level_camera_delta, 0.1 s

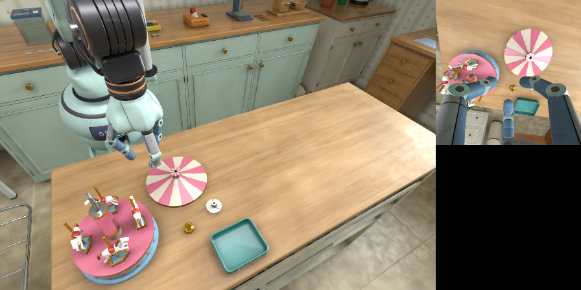R -139 360 325, 0 100 -1, 99 0 15, 43, tips 0 -29 147, 26 15 147, -26 15 147. Base. Camera 548, 2 71 70, 100 -3 0

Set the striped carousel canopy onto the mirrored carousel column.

R519516532500483500501t500500500i500501500m500500500 B500500500
